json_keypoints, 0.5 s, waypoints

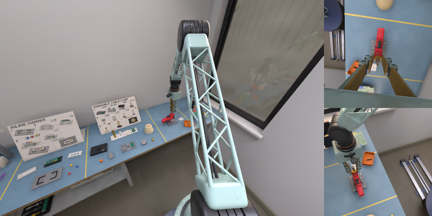R 811 -360 164, 0 0 -100, 100 -2 0, 33. Camera 57 169 866, 71 -38 -59, -47 -88 0
{"arm": {"points": [810.9, -359.2, 284.0, 785.0, -359.1, 163.9, 837.8, -360.1, 164.1]}}

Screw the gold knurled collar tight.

{"arm": {"points": [811.6, -359.8, 284.0, 793.2, -379.1, 164.1, 829.3, -340.4, 164.0]}}
